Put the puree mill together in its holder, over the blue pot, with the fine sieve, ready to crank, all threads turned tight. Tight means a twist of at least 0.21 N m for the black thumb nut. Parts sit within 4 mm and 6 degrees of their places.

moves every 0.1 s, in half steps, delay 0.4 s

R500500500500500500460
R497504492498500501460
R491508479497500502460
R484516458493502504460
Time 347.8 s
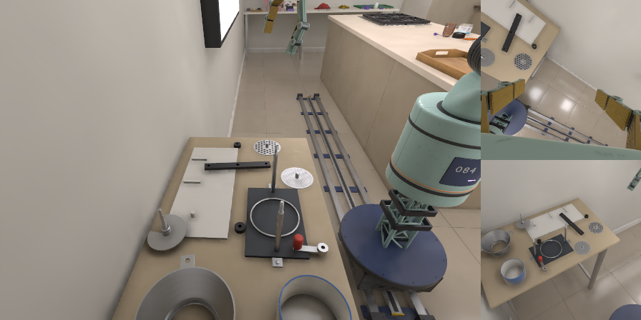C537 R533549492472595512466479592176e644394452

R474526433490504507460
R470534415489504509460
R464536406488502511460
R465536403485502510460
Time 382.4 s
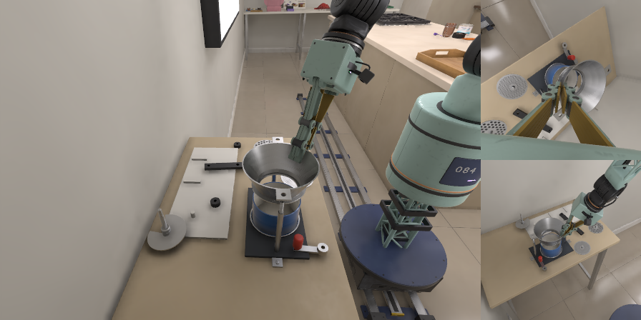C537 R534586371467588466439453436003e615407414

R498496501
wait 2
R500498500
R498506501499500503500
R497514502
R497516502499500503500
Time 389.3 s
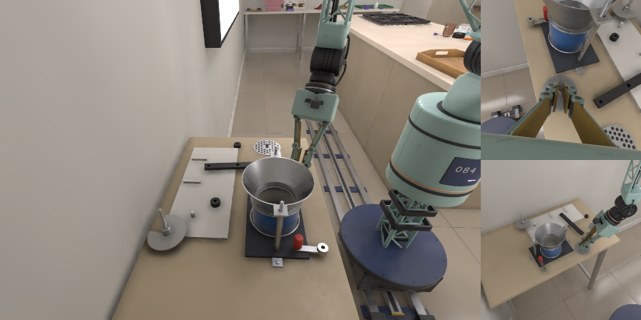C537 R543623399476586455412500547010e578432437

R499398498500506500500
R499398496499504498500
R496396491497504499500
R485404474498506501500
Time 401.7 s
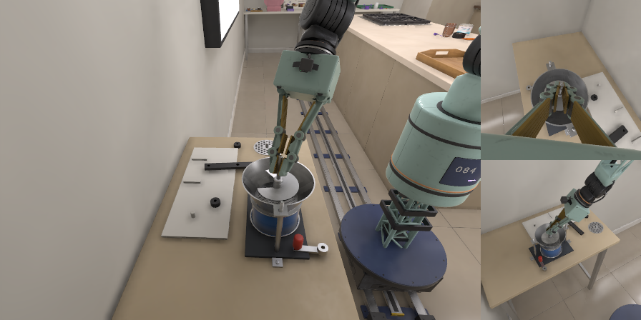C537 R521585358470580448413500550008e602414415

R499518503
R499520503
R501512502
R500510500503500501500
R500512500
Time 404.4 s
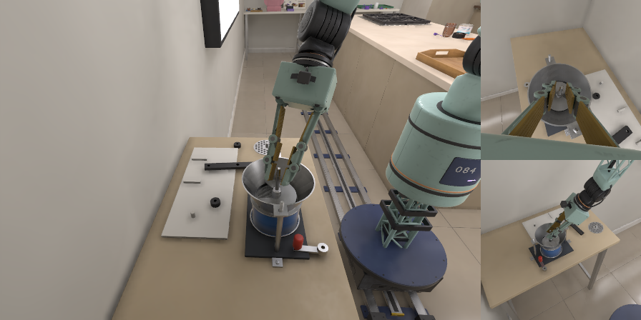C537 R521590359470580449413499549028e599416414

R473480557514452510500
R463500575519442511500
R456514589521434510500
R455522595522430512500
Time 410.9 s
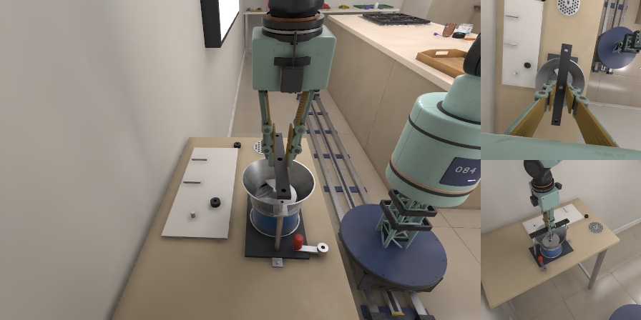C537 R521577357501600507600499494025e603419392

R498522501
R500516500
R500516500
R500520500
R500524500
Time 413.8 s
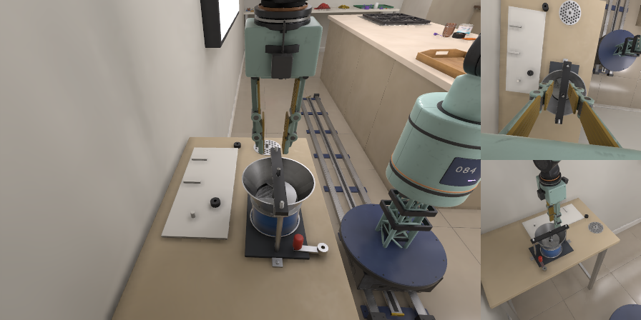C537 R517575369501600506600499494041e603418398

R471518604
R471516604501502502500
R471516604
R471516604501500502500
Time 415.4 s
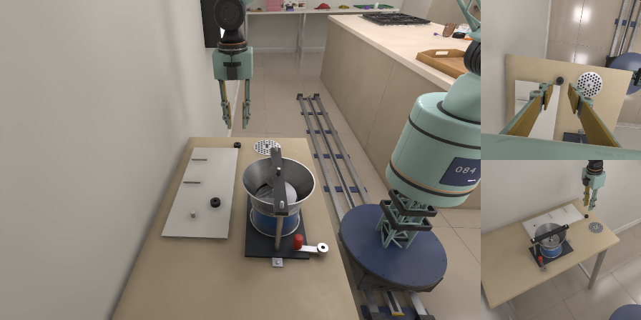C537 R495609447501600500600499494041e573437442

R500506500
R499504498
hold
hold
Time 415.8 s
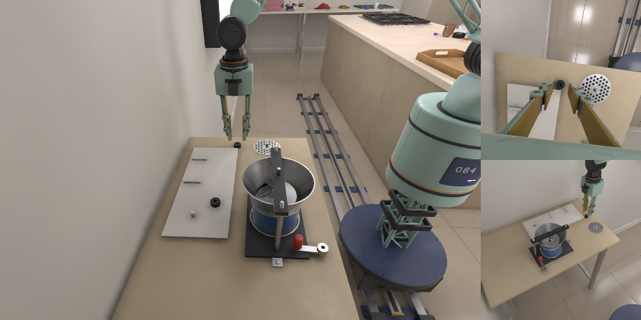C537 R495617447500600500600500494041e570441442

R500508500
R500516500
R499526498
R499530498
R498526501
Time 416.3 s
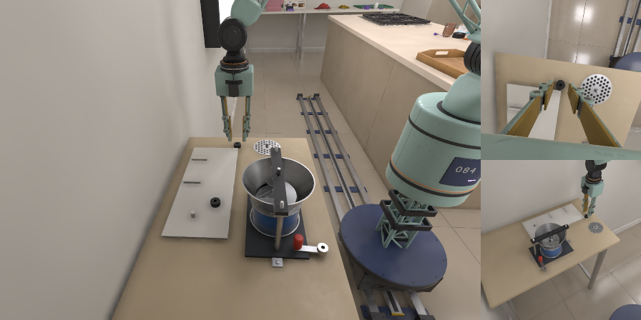C537 R495617446500600500600500494041e569441442

R501518502
R500508500
hold
R500500500
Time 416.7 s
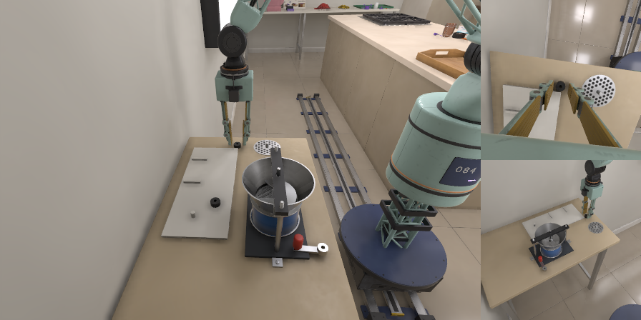C537 R495623446500600500600500494041e566445442

R500500500501500502472
R500500500
hold
hold
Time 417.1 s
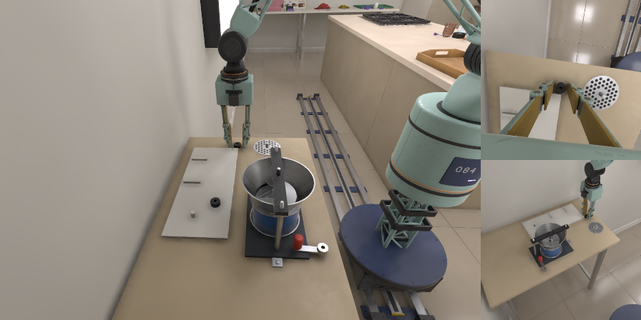C537 R495625446500600500600500494041e565446442

hold
hold
hold
hold
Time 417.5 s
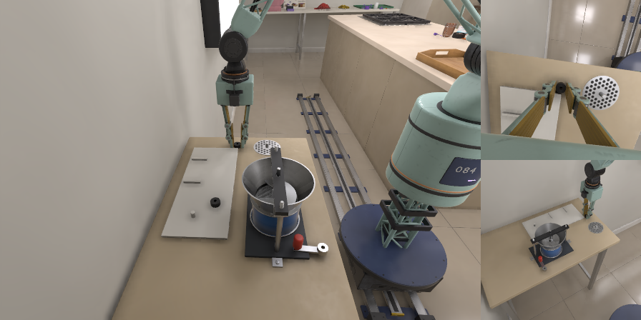C537 R495625446499600500600501494026e566445442

R500486500
R500468500500496500500
R503442493500480500500
R506422484499462498500
R516412466501450497500
R522416447501444497500
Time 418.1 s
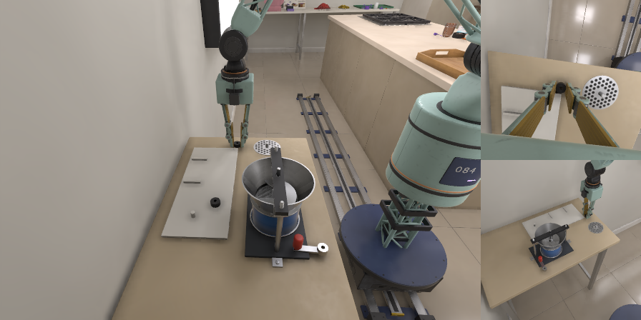C537 R495621446499600500600501495026e567443442

R530432430501442497500
R537442418501440497500
R537452411499440496500
R537454408498442497500
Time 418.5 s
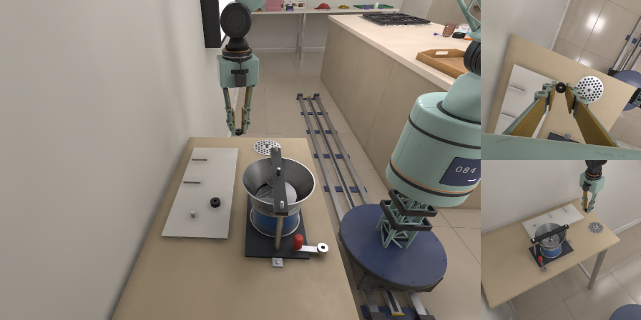C537 R498603439499600500595501530026e578431437

R537456408498442497500
R541454410498440497500
R538454410498440497500
R537454411498442497500
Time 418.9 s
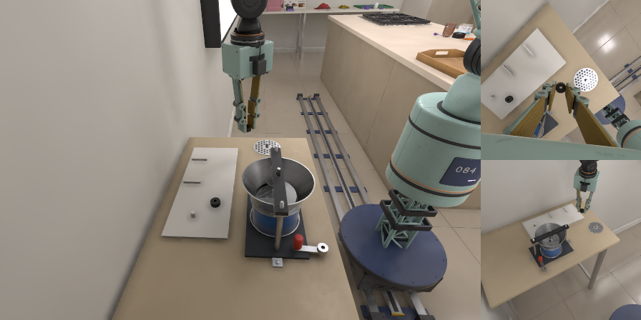C537 R505593423499600501576500565026e586424429

R537456408498442497500
R538460410498442497500
R534474417498448497500
R528492433497458495500
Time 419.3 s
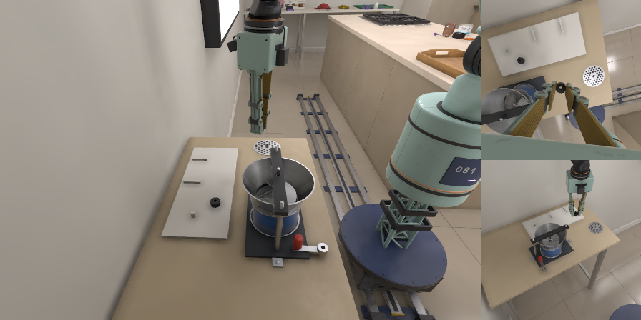C537 R514581401498600502534499594026e600416417

R515508461497474495500
R506518487
R501516497
R500508500
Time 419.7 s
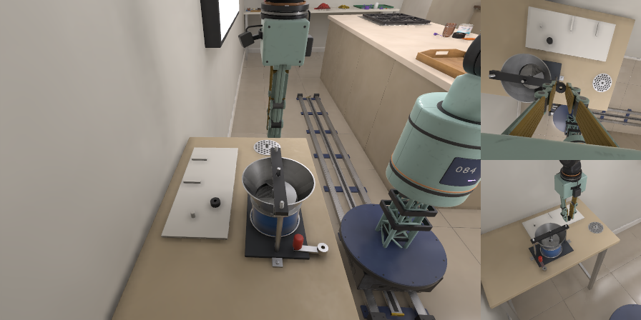C537 R521575385499600502499498600026e606412410

hold
hold
hold
R498510501499500503500
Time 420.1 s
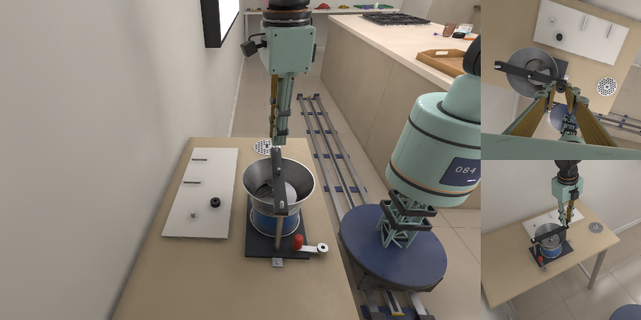C537 R522578382501600500492500600026e605414408

R499518503
R499518503
R498512501
R499512498
R500516500
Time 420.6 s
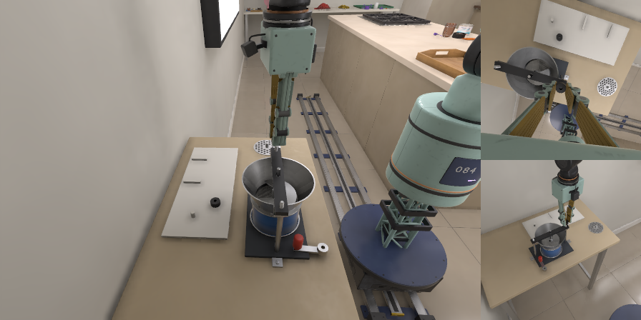C537 R522580382500600500492500600026e604414408

R500514500
R500510500
R500506500
hold
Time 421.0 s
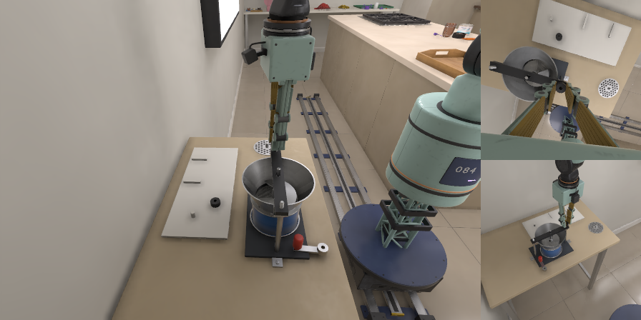C537 R522583382499600500492500600026e602415407

hold
R500504500500534500500
R500504500500568500500
R500504500498580501500
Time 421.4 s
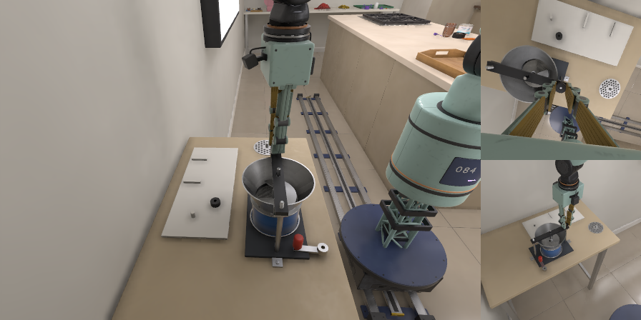C537 R522584382499600500492500600026e602416407

R500504500498580501500
R499504498499580498500
R499504498499580498500
R500504500498580501500
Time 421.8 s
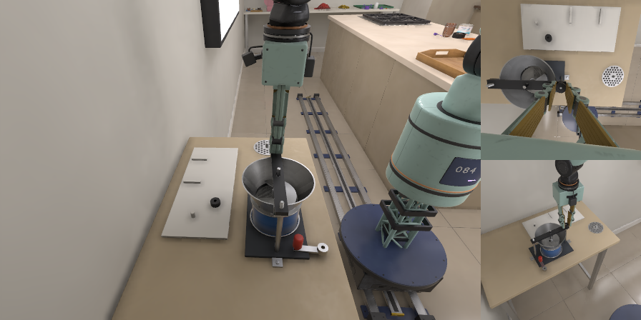C537 R522584382499600500532500595026e602416407

R500504500498582501500
R499504498498582501500
R499504498500582500500
R499504498500580500500
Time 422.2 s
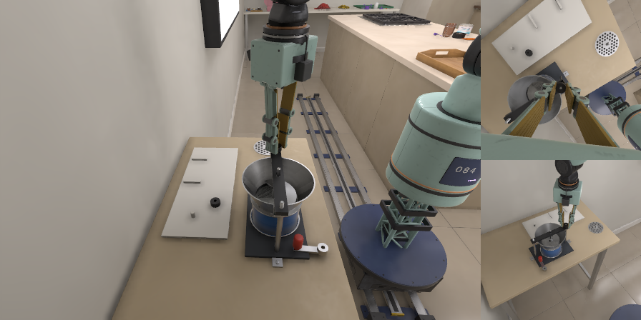C537 R522584382500600500576500565026e602416407

R499504498497580499500
R499504498498580501500
R499504498498582501500
R499504498500582500500
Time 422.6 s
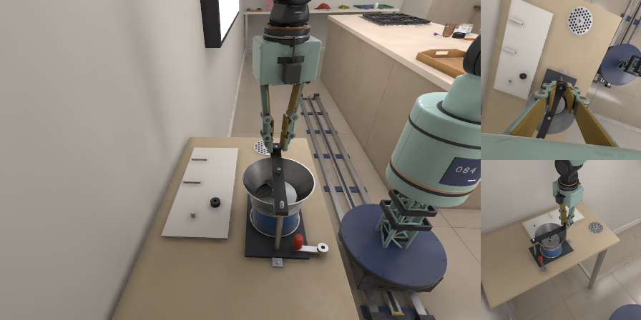C537 R522584382499600501600501508026e602416407

R497504499497580499500
R499504498498580501500
R497504499498582501500
R499504498498582501500
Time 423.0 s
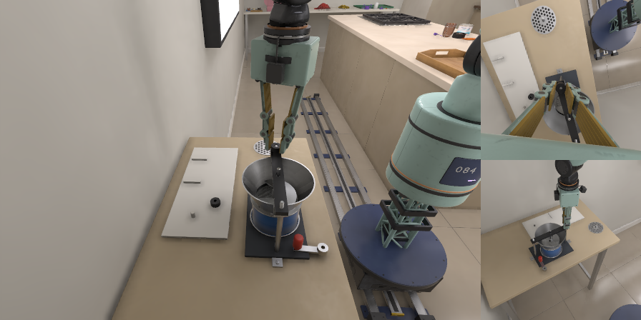C537 R522584382499600500582501442026e602416407

R497504499497580499500
R499504498497580499500
R497504499499580498500
R500504500500582500500
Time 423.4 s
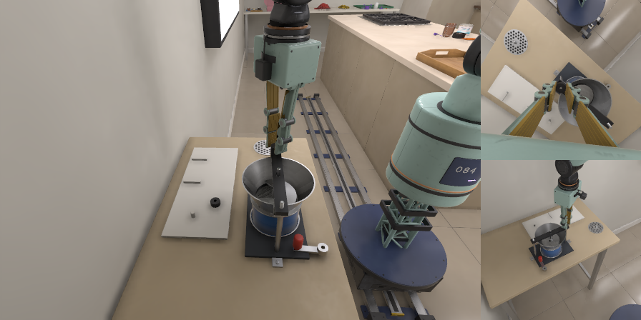C537 R522584382499600500540500408026e602416407

R500504500498582501500
R500504500498580501500
R500504500498580501500
R500504500498582501500
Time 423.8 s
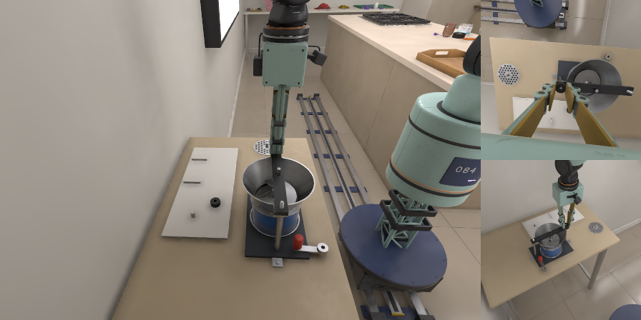C537 R522585382500600500472500404026e602416407

R500504500497580499500
R500504500497580499500
R500504500500582500500
R500504500500582500500
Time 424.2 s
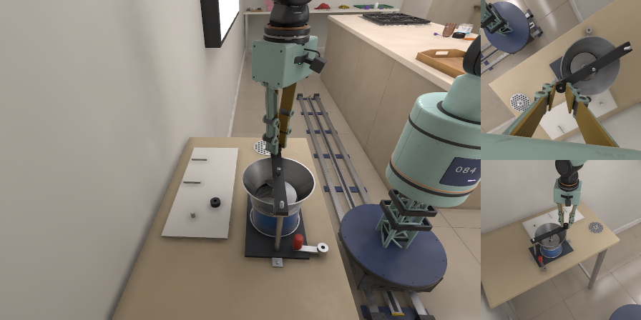C537 R522585382499600500427499432026e602416407

R500504500500580500500
R500504500498580501500
R500504500498580501500
R500504500497582499500
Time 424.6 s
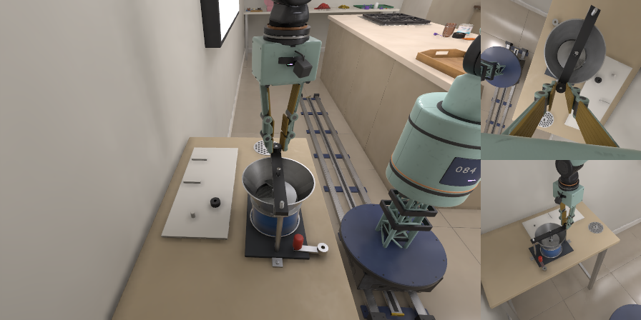C537 R522585382499600500400499495026e602416407

R499504498499582498500
R500504500500580500500
R500504500500570500510
R500504500500540500508
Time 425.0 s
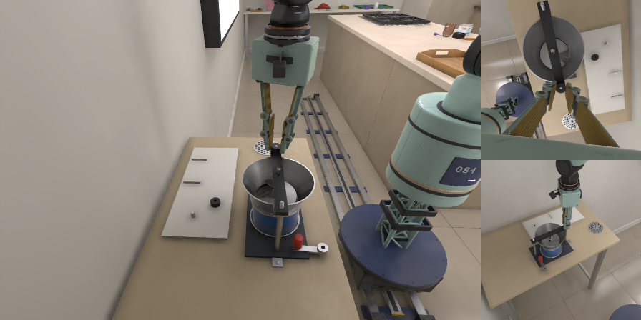C537 R522585382499600499412499547026e602416407

R500504500500512500500
hold
R500500500500490500500
R500500500500458500500
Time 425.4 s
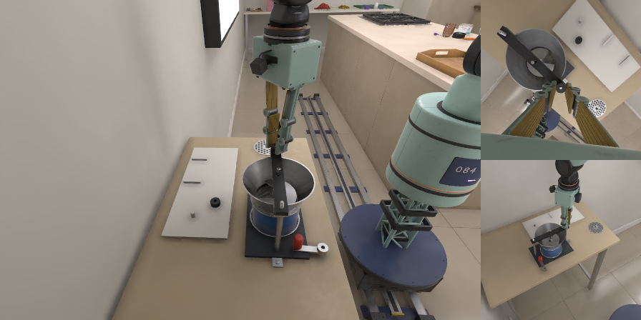C537 R522585382499600500450500587027e602416407

R498500501500430500500
R498500501500422500500
R499500498500420500500
R500500500500420500500
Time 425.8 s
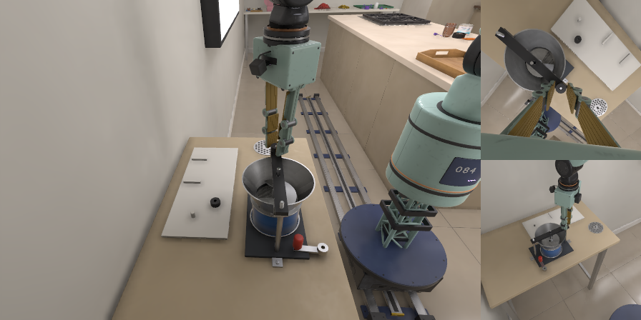C537 R522585382499600500444500583034e601416407

R500500500500420500500
R500500500500420500500
R500500500501422502500
R500500500501422502500
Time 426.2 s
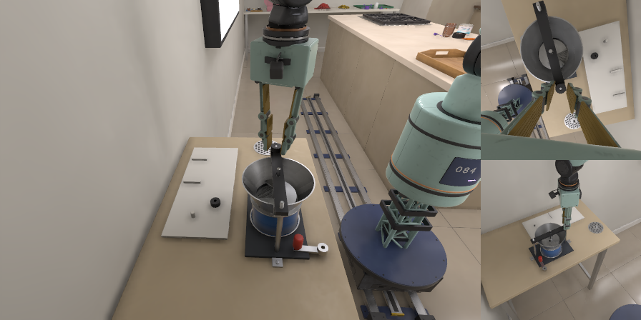C537 R522585382499600500407500536034e601416407

R500498500500420500500
R500500500502420499500
R500500500502420499500
R499500498500420500500
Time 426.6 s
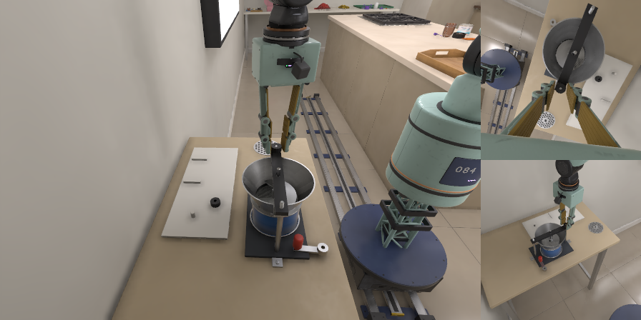C537 R522585382499600500403499476034e601416407

R500500500500422500500
R500500500500422500500
R500500500500420500500
R500500500501420502500
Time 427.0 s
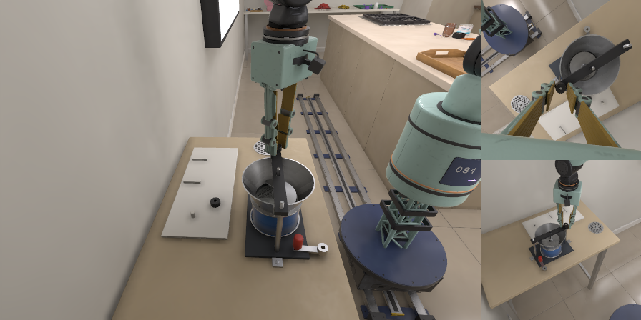C537 R522585382500600500436500423034e601416407

R500500500501420502500
R500500500500422500500
R500500500500422500500
R502500499500420500500
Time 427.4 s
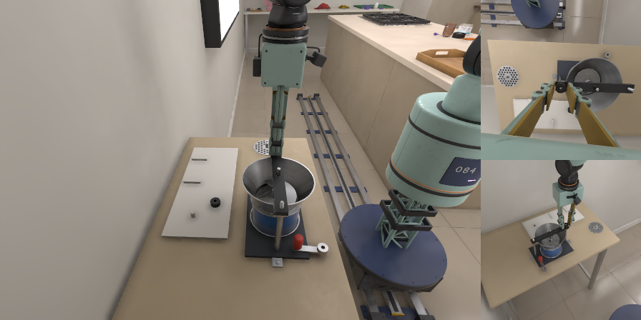C537 R522585382499600500500500400034e601416407

R502500499503420501500
R498500501503422501500
R500500500500422500500
R500500500500420500500
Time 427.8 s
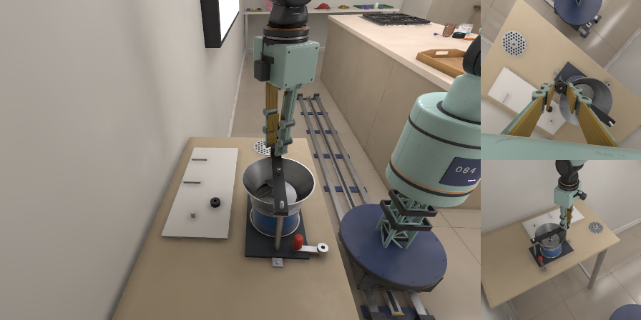C537 R522585382499600499558500418034e601416407

R500500500500420500500
R500498500500420500500
R500500500500420500500
R500500500500422500500
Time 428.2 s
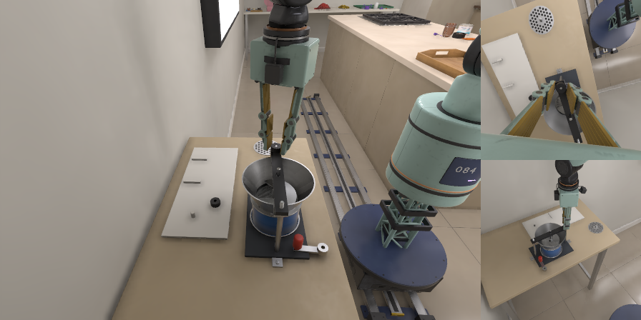C537 R522585382499600500594501467034e601416407

R500500500501422502500
R500500500501420502500
R500500500500420500500
R500500500502420499500
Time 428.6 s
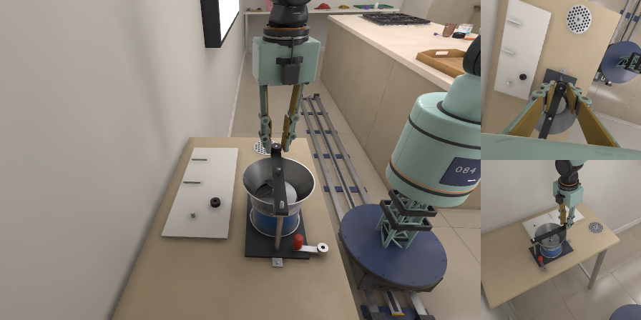C537 R522585382500600499596501528034e601416407

R500500500500420500500
R500500500500422500500
R499500503500422500500
R500500500500420500500
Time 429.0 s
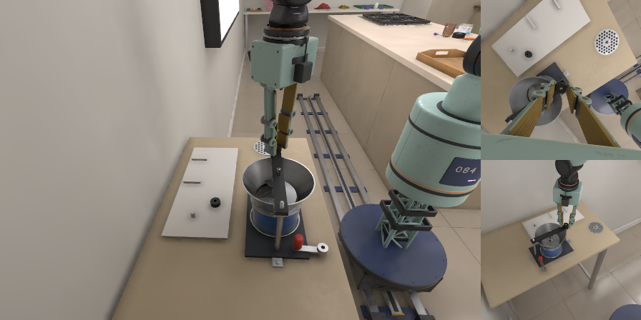C537 R522585382500600500562500579034e601416407

R500500500501436502500
R500500500500468500500
hold
hold
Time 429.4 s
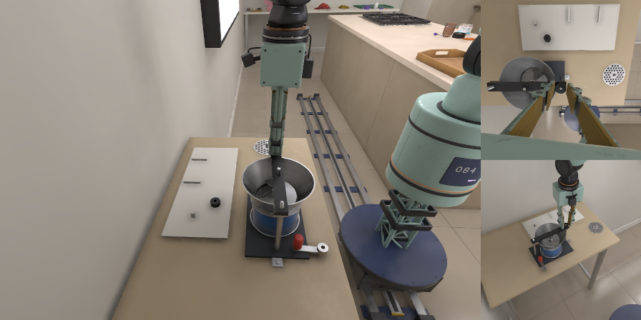C537 R522585382500600500505500600034e601416407

R500500500500502500480
hold
hold
hold
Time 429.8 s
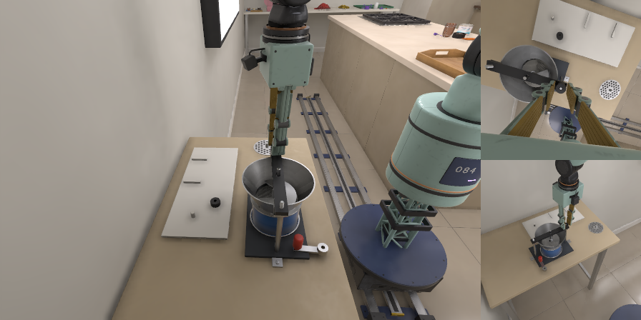C537 R522585382500600500490500600034e601416407

hold
hold
hold
hold
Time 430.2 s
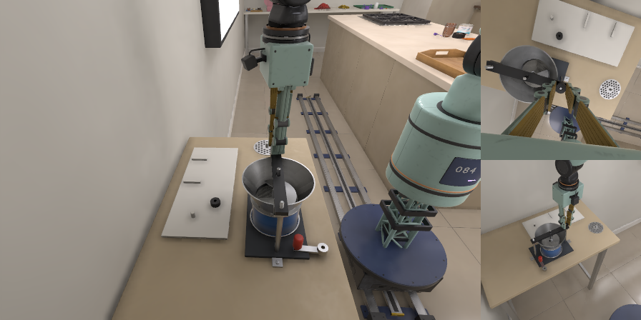C537 R522585382500600500491500600027e601416407

R500500500500534500500
R500500500500568500500
R500500500500580500500
R500500500500580500500
R499500498500580500500
R499500498500580500500
